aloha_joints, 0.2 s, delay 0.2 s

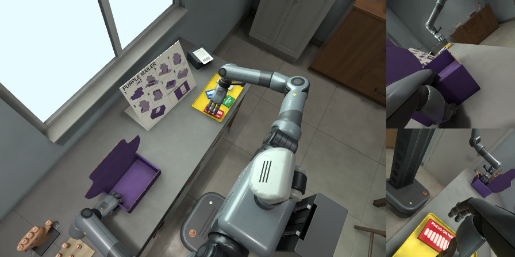R joints 7 87 -27 91 125 -71 -103, 405 -462 69, 4 -1 -100, -6 100 -1, 80, tips 17 -2 124, 28 94 124, 6 95 125, -17 96 121. L joints 20 39 -14 78 92 -85 -84, 522 248 17, -1 -24 -97, 2 97 -24, 3, tips 17 -40 122, 25 -60 124, 6 -60 125, -14 -61 121. Torso joints 684. Camera 189 248 1232, 19 -40 -90, -83 -55 6
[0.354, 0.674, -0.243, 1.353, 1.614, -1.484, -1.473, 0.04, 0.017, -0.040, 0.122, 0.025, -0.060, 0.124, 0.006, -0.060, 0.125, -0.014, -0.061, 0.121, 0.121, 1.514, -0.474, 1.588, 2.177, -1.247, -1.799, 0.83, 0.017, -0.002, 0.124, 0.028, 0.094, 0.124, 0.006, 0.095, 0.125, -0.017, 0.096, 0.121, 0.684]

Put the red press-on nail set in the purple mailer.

[0.362, 0.662, -0.252, 1.318, 1.609, -1.479, -1.489, 0.00, 0.020, -0.057, 0.115, 0.024, -0.047, 0.121, 0.006, -0.052, 0.121, -0.014, -0.057, 0.120, 0.179, 1.393, -0.531, 1.490, 2.089, -1.298, -1.817, 0.69, 0.017, 0.006, 0.124, 0.027, 0.086, 0.124, 0.006, 0.090, 0.125, -0.017, 0.089, 0.121, 0.683]
